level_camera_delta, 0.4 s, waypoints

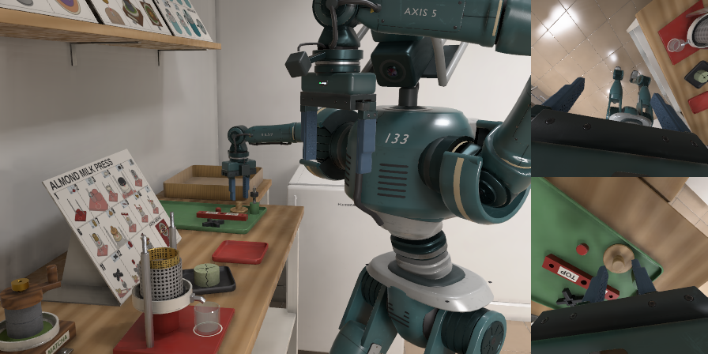R -92 430 1668, -1 100 -1, 82 1 57, 40. L 100 129 718, 0 100 0, -53 0 85, 110. Base. Camera 491, 0 21 98, 100 0 0

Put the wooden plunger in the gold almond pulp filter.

R499532498500500500500 L500500500 B500500500
